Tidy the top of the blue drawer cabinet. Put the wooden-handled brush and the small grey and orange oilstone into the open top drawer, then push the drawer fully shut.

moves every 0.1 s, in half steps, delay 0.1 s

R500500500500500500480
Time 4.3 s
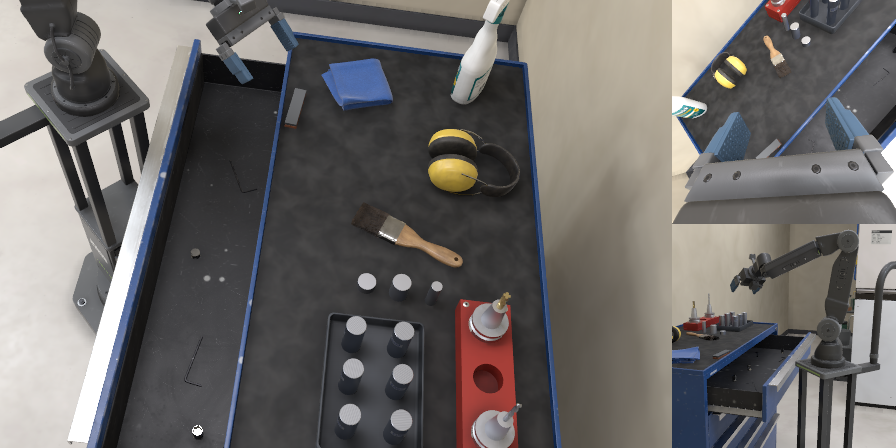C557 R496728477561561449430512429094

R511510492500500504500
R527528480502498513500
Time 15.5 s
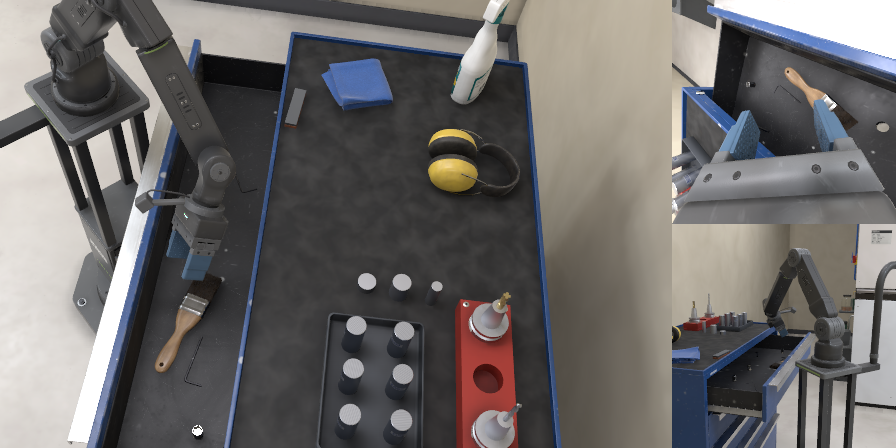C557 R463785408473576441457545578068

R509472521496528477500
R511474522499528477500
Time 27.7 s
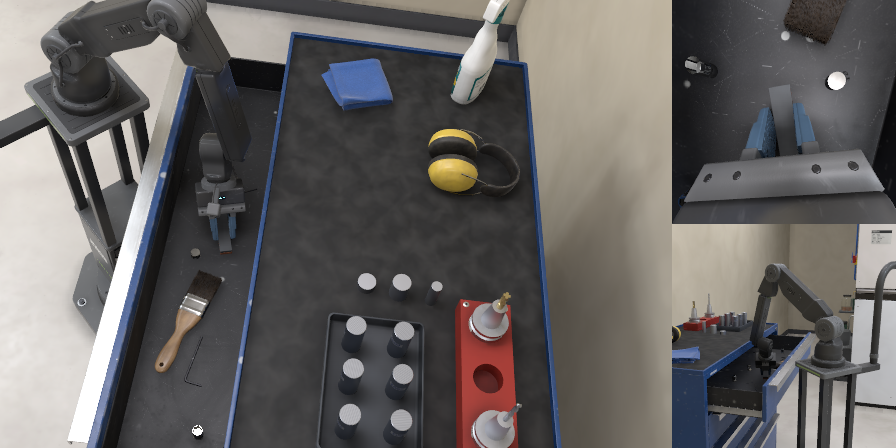C557 R475829451511585448402500480024

R500500500500500500522
hold
hold
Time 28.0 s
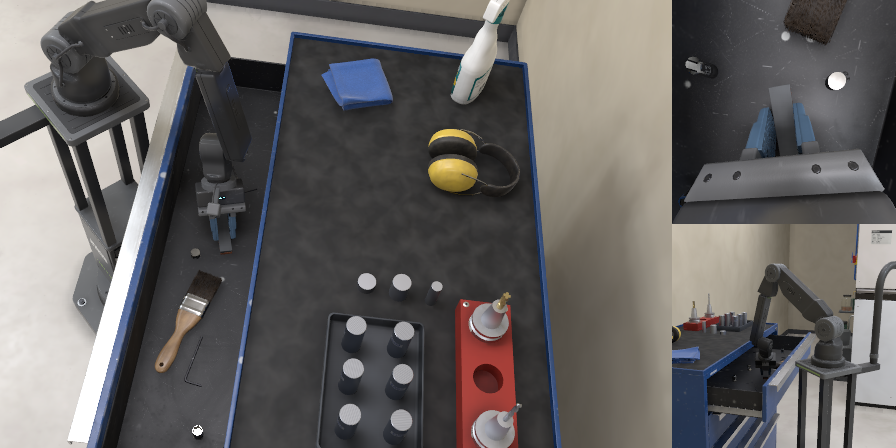C557 R475829451511585448402500480025

hold
hold
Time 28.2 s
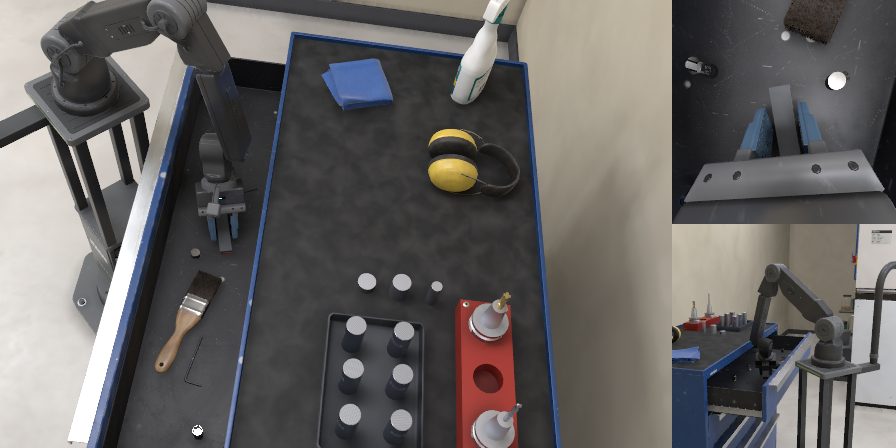C557 R475829451511585448402500480042

hold
R500490500
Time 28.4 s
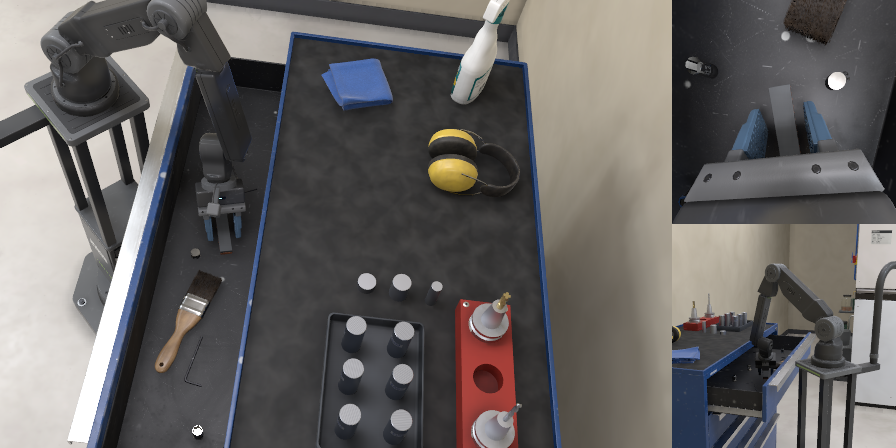C557 R475829451511585448402500480046

R500470500499500502500
R497448501498500504500
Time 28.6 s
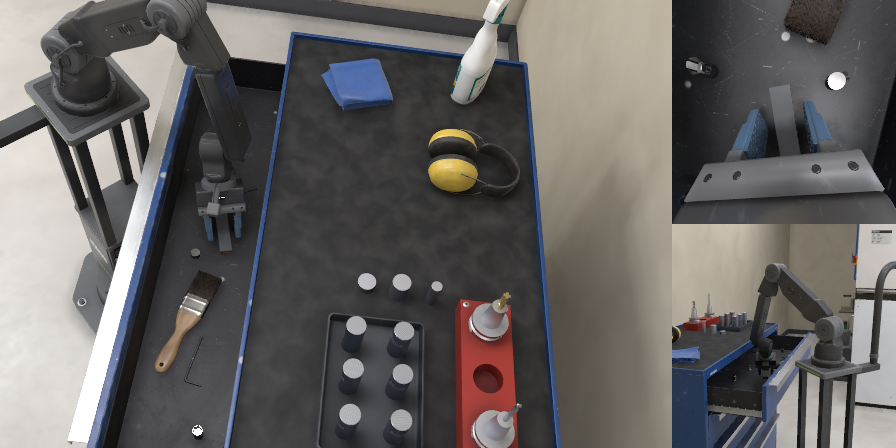C557 R475827451511585448402500480046

R497430501497500505500
R500420500
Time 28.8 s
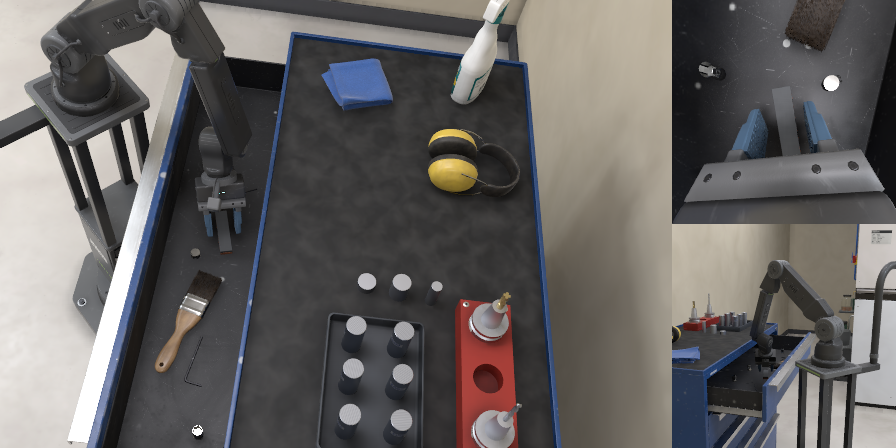C557 R475821451509584447402498480046

R501416498
R501416498500502500500
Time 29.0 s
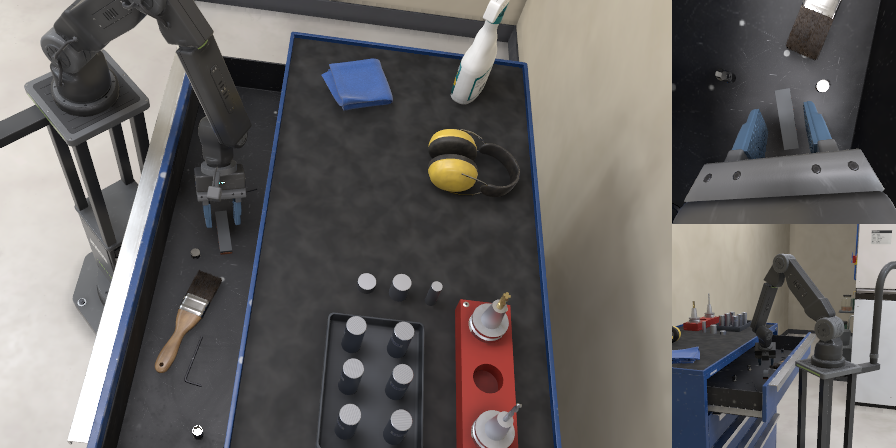C557 R475812451508584446402497480046

R501416498501500498500
R500424500502500496500
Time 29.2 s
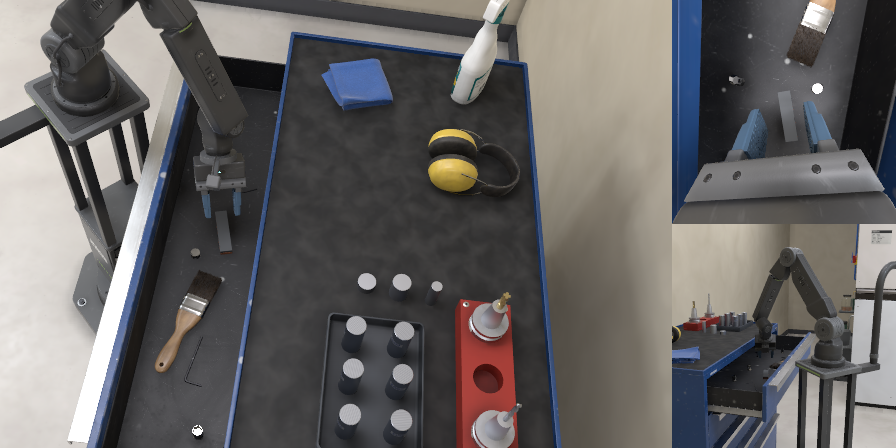C557 R475803451508584446402498481046

R500436500502500496500
R502458501504498497500
